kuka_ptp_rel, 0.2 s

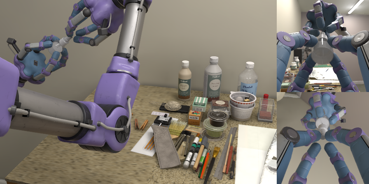R joints 47 14 90 130 -142 25, 650 -139 348, 10 82 -57, 34 51 79, 17, tips 0 -18 179, 18 0 179, 0 18 178, -19 0 179. L joints 38 -8 49 155 -113 81, 661 -54 288, -10 -82 57, -65 49 58, 33, tips 0 25 178, 26 -1 178, -1 -27 178, -26 0 178. Camera -239 -602 601, 87 26 -42, 28 -96 -2

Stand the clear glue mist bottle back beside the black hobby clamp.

R: PTP_REL {A1 -1.95, A2 0.71, A3 2.83, A4 -4.23, A5 5.60, A6 -3.28}
R: GRIP(38.5)
R: SET_thumb({thumb_x 0.0, thumb_y -2.5, thumb_z -0.8})
R: SET_index({index_x 1.5, index_y 0.3, index_z -0.6})
R: SET_middle({middle_x 0.0, middle_y 1.4, middle_z -0.3})
R: SET_ring({ring_x 2.6, ring_y 0.5, ring_z -2.2})
L: PTP_REL {A1 0.05, A2 0.01, A3 -0.09, A4 0.04, A5 -0.04, A6 -0.01}
L: GRIP(17.7)
